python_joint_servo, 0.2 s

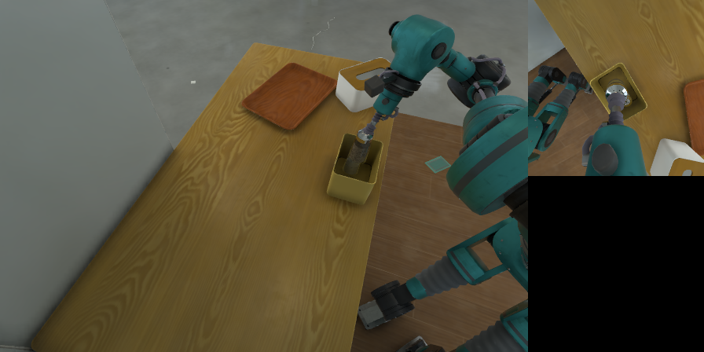R joints -38 36 104 136 -74 97 -32, 168 -377 202, 42 10 -90, 44 -89 10, 0. Torso joints 339. Camera 516 -80 638, -20 -54 -82, -92 40 -4
arm.servo_j([-0.668, 0.637, 1.814, 2.369, -1.285, 1.685, -0.562])
arm.gripper.move(0.000)
torso.move(0.339)

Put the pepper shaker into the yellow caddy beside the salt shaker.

arm.servo_j([-0.644, 0.593, 1.744, 2.383, -1.336, 1.660, -0.601])
